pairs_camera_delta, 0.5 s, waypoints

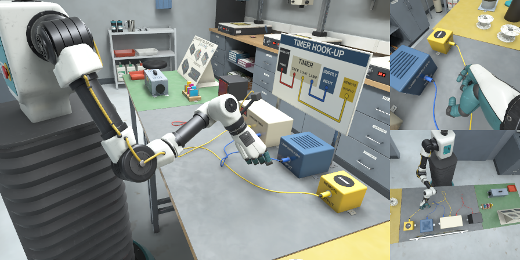R 220 86 898, 39 49 78, 44 65 -62, 26, tips 16 18 107, 16 76 108, 6 43 74, -10 40 66, -21 39 59. Base. Camera 567, 1 -89 -46

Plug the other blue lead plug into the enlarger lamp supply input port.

position x=-35 y=-4 z=-11 rotation rx=-2.2 ry=+1.0 rz=-6.5 grip=+1 thumb thumb_x=-1 thumb_y=+0 thumb_z=+0 index index_x=+0 index_y=+0 index_z=+0 middle middle_x=-1 middle_y=+0 middle_z=+0 ring ring_x=+0 ring_y=+0 ring_z=-1 little little_x=+0 little_y=+0 little_z=-1
